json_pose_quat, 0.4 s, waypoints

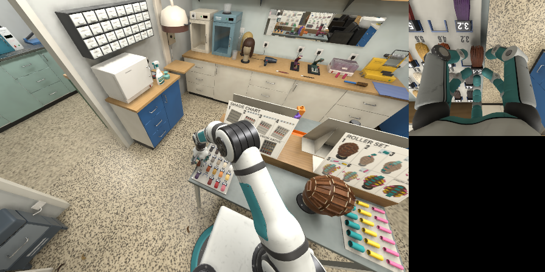R 443 451 54, -1 0 -100, 81 58 0, 39, tips 0 -41 147, 38 -13 146, 12 13 143, -14 20 147, -16 -7 143. Base. Head 25 50. Camera 12 223 903, 58 27 -77, 42 -91 0
{"arm": {"position": [0.443, 0.451, 0.054], "rotation": [0.003, -0.457, -0.890, 0.001], "gripper": 0.039, "thumb": [0.000, -0.041, 0.147], "index": [0.038, -0.013, 0.146], "middle": [0.012, 0.013, 0.143], "ring": [-0.014, 0.020, 0.147], "little": [-0.016, -0.007, 0.143]}, "base": [0.000, 0.000, 0.000], "head": [0.438, 0.873]}

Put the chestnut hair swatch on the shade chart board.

{"arm": {"position": [0.445, 0.427, 0.044], "rotation": [0.003, -0.457, -0.890, 0.002], "gripper": 0.024, "index": [0.039, -0.013, 0.146], "middle": [0.002, 0.005, 0.136], "little": [-0.005, -0.001, 0.136]}}
